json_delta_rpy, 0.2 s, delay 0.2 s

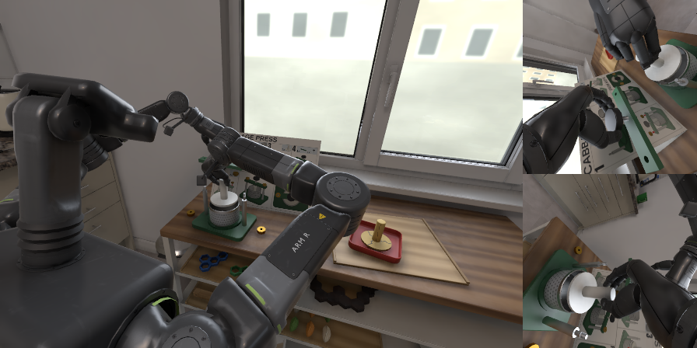R 582 32 174, 53 -11 -84, 21 98 1, 19, tips 15 28 124, 24 63 126, 6 62 125, -10 42 56, -22 41 51. L 703 111 230, 50 -1 -87, 1 100 0, 43, tips 15 -16 124, 24 -75 125, 7 -75 125, -10 -43 56, -22 -42 51. Base. Camera -25 -341 539, 84 33 -43, 38 -93 3

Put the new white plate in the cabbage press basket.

{"right": {"position": {"x": 0.2, "y": 0.0, "z": -5.7}, "grip": 0.04, "thumb": {"thumb_x": -1.1, "thumb_y": -0.5, "thumb_z": 0.5}, "index": {"index_x": 0.2, "index_y": -1.3, "index_z": -0.1}, "middle": {"middle_x": 0.3, "middle_y": 0.6, "middle_z": 1.1}, "ring": {"ring_x": 0.1, "ring_y": 1.1, "ring_z": -0.5}}, "left": {"grip": 0.29}}
